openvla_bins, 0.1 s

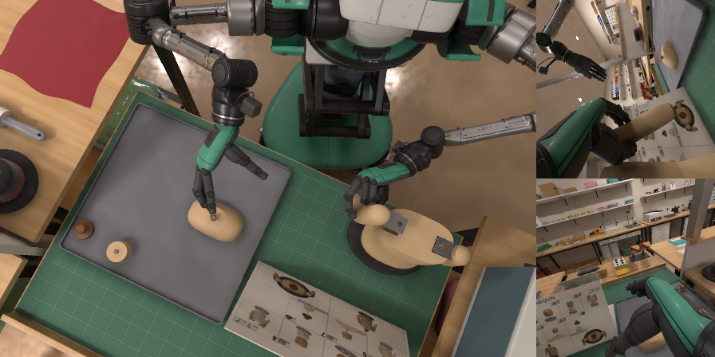R -60 24 840, 41 74 54, -84 54 -11, 96, tips 15 -12 123, 21 106 124, 4 106 125, -13 107 122, -28 104 102. L 208 80 975, -27 96 10, 94 24 25, 30, tips 15 -23 124, 24 -68 125, 6 -69 125, -10 -42 56, -22 -42 51. Base. Camera 1187, 0 -20 -98

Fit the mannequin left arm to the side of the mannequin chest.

128 128 128 128 128 128 255 128 128 128 128 128 128 128 128 128 128 128 128 128 128 128 129 129 130 127 130 127 42 128 128 128 128 128 128 128 128 128 128 128 128 128 128 128 128 128 128
